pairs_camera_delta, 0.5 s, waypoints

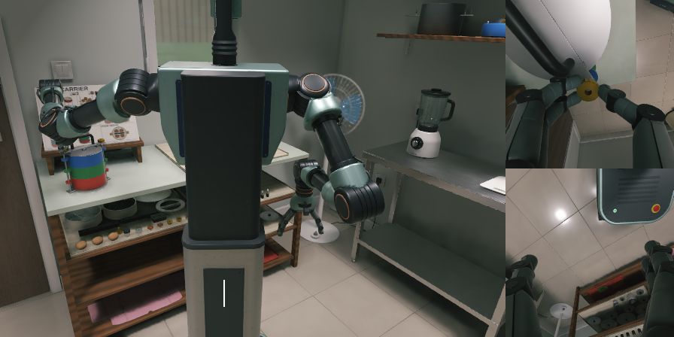R 171 222 1240, -3 93 38, -100 0 -7, 126, tips 0 -75 146, 12 74 147, -12 74 147. L -759 -82 1383, -3 92 38, 32 37 -87, 17, tips 0 18 145, 12 -17 146, -12 -17 146. Base. Camera 1465, 3 -93 -38

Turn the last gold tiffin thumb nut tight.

R: position x=+0 y=+0 z=+0 rotation rx=+0.0 ry=+0.0 rz=+0.0 index index_x=+0 index_y=+0 index_z=+0 middle middle_x=+0 middle_y=+0 middle_z=+0 | L: position x=+0 y=+0 z=+0 rotation rx=-0.1 ry=-0.2 rz=-0.1 grip=+6 thumb thumb_x=+0 thumb_y=+3 thumb_z=+0 index index_x=+0 index_y=-3 index_z=+0 middle middle_x=+0 middle_y=-3 middle_z=+0 | base forward=+0 left=+0 turn_left=+0.0
